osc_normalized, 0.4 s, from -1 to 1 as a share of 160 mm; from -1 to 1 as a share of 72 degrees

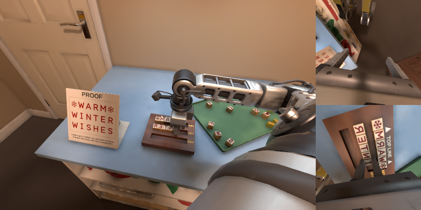R 325 -308 40, 0 0 -100, 66 -75 0, 21. L 283 189 277, 0 0 -100, 0 100 0, 110. Base. Head -37 43. Camera 106 -50 473, 58 -44 -68, -61 -79 0

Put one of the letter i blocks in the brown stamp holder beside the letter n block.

[0.000, 0.001, -0.012, 0.000, 0.000, 0.000, 0.35, 0.000, 0.000, 0.000, 0.000, 0.000, 0.000, -1.00, 0.000, 0.000, 0.000, 0.000, 0.000]
